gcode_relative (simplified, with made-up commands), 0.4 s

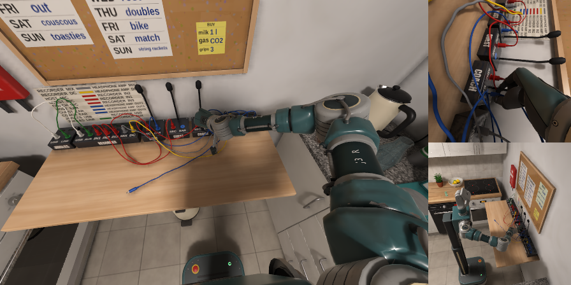R 681 -39 1000, 74 -25 -62, 37 92 8, 0, tips 13 37 125, 16 58 126, 7 45 63, -11 44 56, -22 42 51. Base. Head -7 52. Camera 129 -12 1527, 62 -7 -79, -12 -99 0

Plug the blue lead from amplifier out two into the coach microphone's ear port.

G91 G1 X0.1 Y0.4 Z-2.7 A0.3 B-0.1 C0.0 S0.0
M100 (thumb) 2.0 11.4 -7.0
M100 (index) 2.9 -11.2 -6.6
M100 (ring) 0.2 -1.2 1.3
M100 (little) 0.6 0.0 1.0
